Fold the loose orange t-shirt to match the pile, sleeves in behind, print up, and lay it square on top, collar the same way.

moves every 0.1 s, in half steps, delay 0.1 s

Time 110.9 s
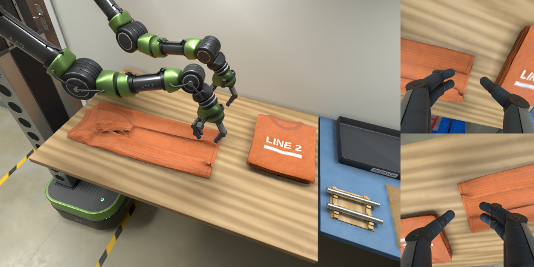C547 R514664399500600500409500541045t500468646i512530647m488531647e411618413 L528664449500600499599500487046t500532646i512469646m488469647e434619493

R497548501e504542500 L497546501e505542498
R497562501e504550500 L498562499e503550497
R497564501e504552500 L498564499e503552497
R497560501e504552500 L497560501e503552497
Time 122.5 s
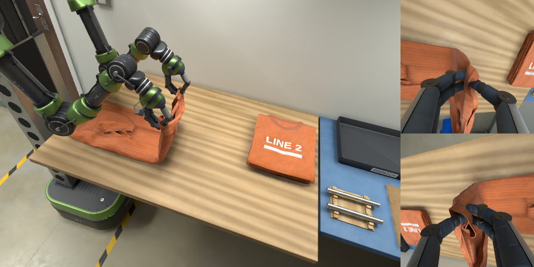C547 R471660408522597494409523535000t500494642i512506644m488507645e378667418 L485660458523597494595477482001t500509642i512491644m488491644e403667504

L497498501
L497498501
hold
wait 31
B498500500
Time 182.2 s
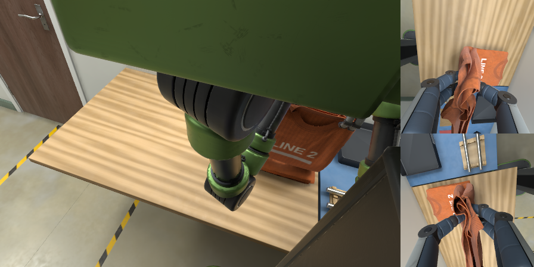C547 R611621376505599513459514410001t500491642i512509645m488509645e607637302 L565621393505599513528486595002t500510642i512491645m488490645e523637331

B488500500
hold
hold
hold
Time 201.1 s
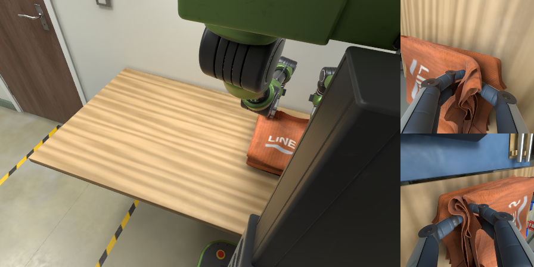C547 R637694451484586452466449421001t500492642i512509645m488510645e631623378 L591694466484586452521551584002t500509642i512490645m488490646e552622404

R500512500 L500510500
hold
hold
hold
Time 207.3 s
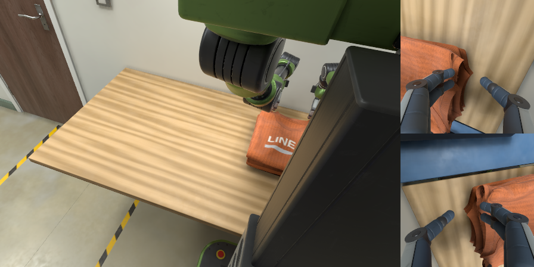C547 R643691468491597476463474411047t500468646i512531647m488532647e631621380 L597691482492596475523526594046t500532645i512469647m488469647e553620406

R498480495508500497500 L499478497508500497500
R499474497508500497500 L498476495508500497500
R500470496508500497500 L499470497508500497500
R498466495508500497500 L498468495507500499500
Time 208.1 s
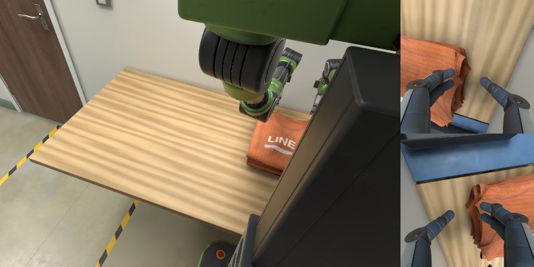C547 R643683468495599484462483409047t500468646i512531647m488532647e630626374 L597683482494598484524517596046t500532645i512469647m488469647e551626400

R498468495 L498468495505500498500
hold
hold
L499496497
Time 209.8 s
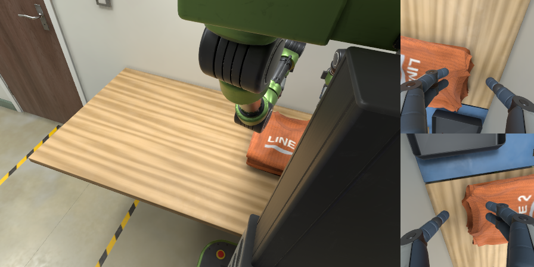C547 R642666461498600492462491408070t500456646i512543647m488543647e629632367 L594666477497600491525509596071t500545645i512457647m488457647e547631394

R494460467505500498500t500496500i500504500m500504500 L483458474505500498500t500503500i500496500m500496500
R494462465505500498500t500493500i500507500m500508500 L481462471504500500500t500507500i500493500m500493500
R494462465505500498500t500496500m500504500 L481462471506500500500t500504500i500496500m500496500
R493464463504500500500t500493500i500507500m500507500 L480464470506500500500t500507500i500493500m500493500
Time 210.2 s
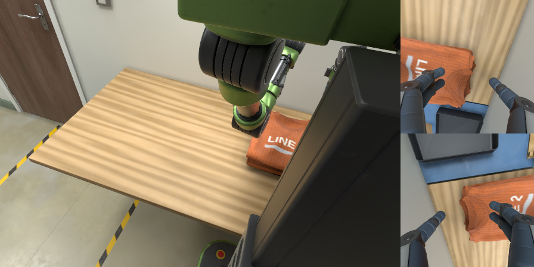C547 R642660456499600495462495408083t500449646i512549647m488550647e628635363 L591659473499600494525506597084t500551646i512450647m488450647e545634391

R493464463504500500500 L480466468505500498500t500504500i500496500m500496500
R494466461505500498500t500494500i500506500m500507500 L480466468505500498500t500507500i500493500m500494500
R494466461505500498500t500495500i500505500 L478468468505500498500t500504500i500496500
R493468458505500498500t500494500i500506500m500506500 L477466465505500498500t500506500i500494500m500494500
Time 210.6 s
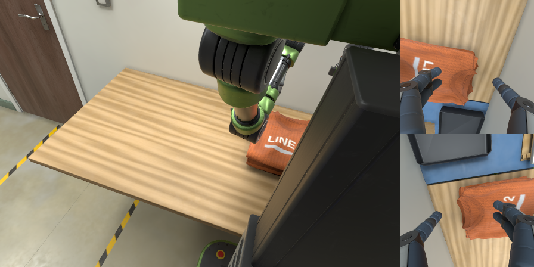C547 R641654451500600498462498408097t500443646i512556647m488557647e627637359 L588654469499600498525502597097t500557646i512444647m488444647e543636387

R493468458505500498500t500495499i500505499m500505499 L477468465505500498500
R494470457505500498500t500495499i500505499m500505499 L476468463505500498500t500506500i500494500m500494500
R494470457505500498500t500495500i500505500m500505500 L476470463505500498500
R493470454505500498500t500496500i500505500m500504500 L474472462504500500500t500505500i500495500m500495500
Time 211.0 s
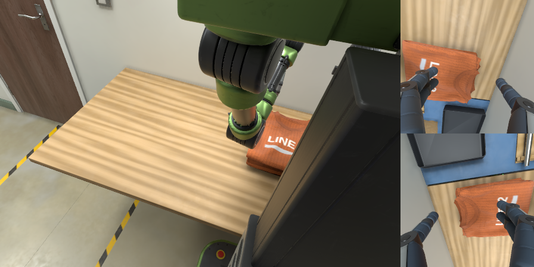C547 R640649444501600501462501408109t500436645i512562646m488562647e627639355 L584649463501600501525499597109t500564646i512438647m488438647e541639384

R493472454505500498500t500497500m500503500 L474472462504500500500t500504500i500495500m500495500
R491472453505500498500t500497500i500503500m500503500 L475472460504500500500t500504500i500496500m500496500
R491474451504500500500t500496500i500504500m500504500 L474472457505500498500t500504500i500496500m500496500
R490476451504500500500t500496500i500504500m500504500 L474474457505500498500t500503500i500497500m500497500
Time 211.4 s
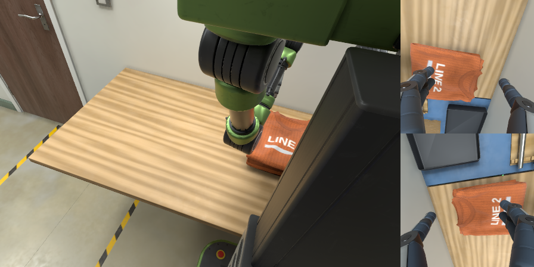C547 R639645437502600504462505408119t500432645i512567647m488567647e626642350 L580645457501600504525496597120t500569646i512432647m488432647e539641380

R490476449505500498500t500497500i500503500m500503500 L472476457505500498500t500504500i500496500m500496500
R490478449505500498500t500497500i500503500m500503500 L470478456505500498500
R490478449505500498500t500497500i500503500m500503500 L470480456505500498500t500503500i500498500m500498500
R493482454504500500500 L475482460504500500500i500499500m500499500
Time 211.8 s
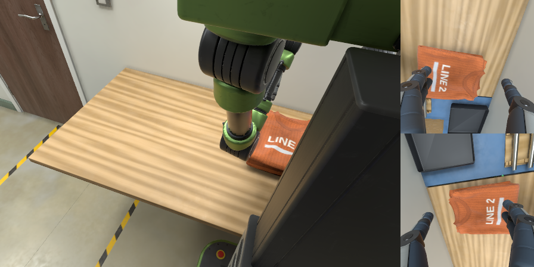C547 R638641430503600508462508408126t500427645i512572646m488572646e625644345 L576641451503600507525492596126t500574645i512427647m488427647e536643375

R494484461504500500500m500501500 L479486466504500500500i500499500m500499500
R495490470503500499500t500499500 L484490474
R497492480 L488494480
hold
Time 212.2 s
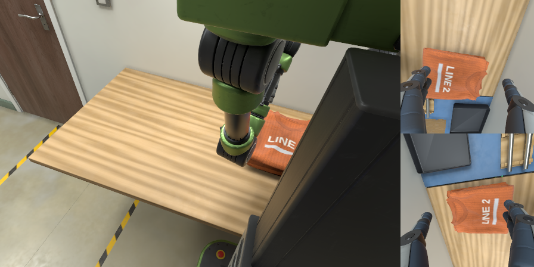C547 R637639424503599510462510408126t500425645i512574646m488574646e625645340 L573639446503600509525490596126t500575645i512426647m488426647e533645371

R499498493
hold
hold
hold
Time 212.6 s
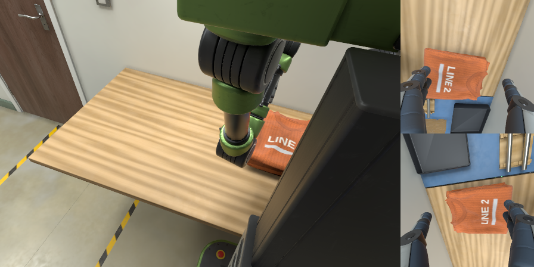C547 R636639423503599510462510408126t500425645i512574646m488574646e625645340 L572639445503600509525490596126t500575645i512426647m488426647e533645370

hold
hold
hold
hold
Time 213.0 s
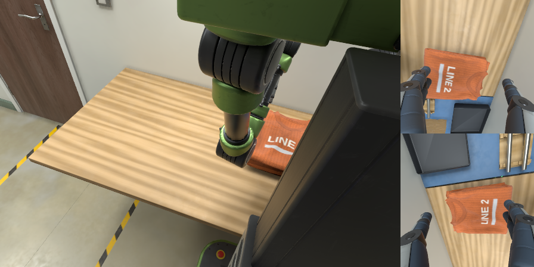C547 R636639423503599510462510408126t500425645i512574646m488574646e625645340 L572639445503600509525490596126t500575645i512426647m488426647e533645370

hold
hold
hold
hold
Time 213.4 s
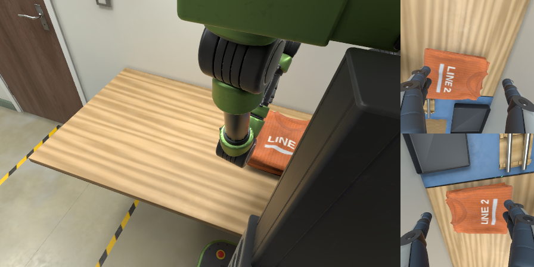C547 R636639423503599510462510408126t500425645i512574646m488574646e625645340 L572639445503600509525490596126t500575645i512426647m488426647e533645370

done
